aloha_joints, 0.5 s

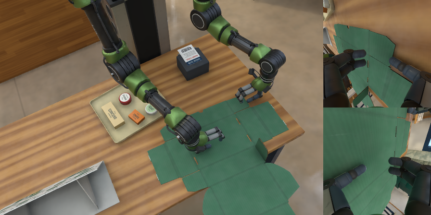R joints -15 11 75 8 -82 -69, 526 19 29, 8 74 -67, 6 66 75, 45, tips 0 -32 129, 12 31 131, -12 31 131. L joints 16 -2 93 2 -91 -111, 421 227 26, -6 -67 -74, 7 74 -67, 47, tips 0 33 130, 12 -30 131, -12 -30 131. Torso joints 689. Base. Camera 940 -318 1141, -51 17 -84, 46 88 -10
[0.281, -0.042, 1.618, 0.030, -1.586, -1.945, 0.37, 0.000, 0.033, 0.130, 0.012, -0.030, 0.131, -0.012, -0.030, 0.131, -0.270, 0.198, 1.302, 0.132, -1.440, -1.210, 0.36, 0.000, -0.032, 0.129, 0.012, 0.031, 0.131, -0.012, 0.031, 0.131, 0.689, 0.000, 0.000, 0.000]

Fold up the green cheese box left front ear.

[0.220, -0.064, 1.793, 0.035, -1.741, -1.878, 0.35, 0.000, 0.031, 0.130, 0.012, -0.030, 0.131, -0.012, -0.030, 0.131, -0.256, 0.200, 1.260, 0.164, -1.400, -1.242, 0.48, 0.000, -0.051, 0.133, 0.012, 0.031, 0.131, -0.012, 0.031, 0.131, 0.689, 0.000, 0.000, 0.000]
